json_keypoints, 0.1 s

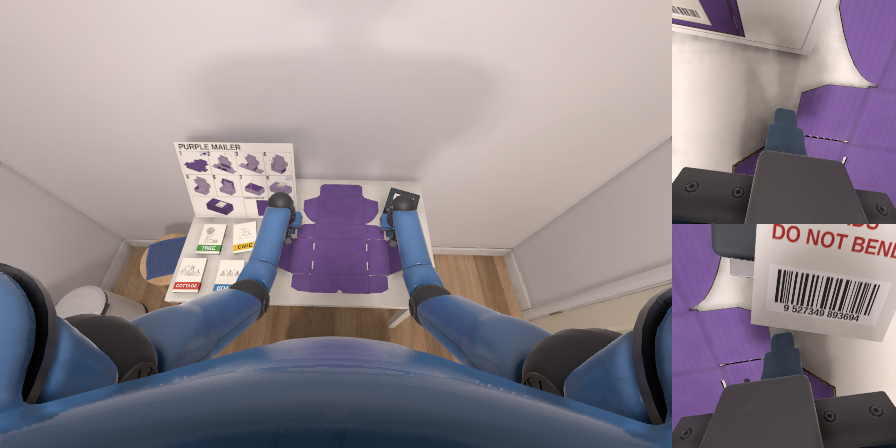R 571 -190 828, 14 0 -99, 0 -100 0, 0. L 572 184 829, 14 0 -99, -1 -100 0, 0. Base. Camera 98 2 1699, 50 1 -86, 3 -100 0
{"right": {"points": [554.5, -190.9, 946.9, 570.9, -180.5, 828.1, 570.9, -200.5, 828.0]}, "left": {"points": [555.2, 183.8, 947.9, 572.1, 173.7, 829.1, 572.2, 193.7, 829.1]}, "base": [0.0, 0.0, 0.000]}

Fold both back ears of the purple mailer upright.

{"right": {"points": [553.3, -190.8, 939.5, 570.1, -180.5, 820.7, 570.0, -200.5, 820.7]}, "left": {"points": [554.0, 184.9, 939.5, 571.2, 174.5, 820.7, 571.3, 194.9, 820.7]}, "base": [-0.1, -0.1, 0.000]}
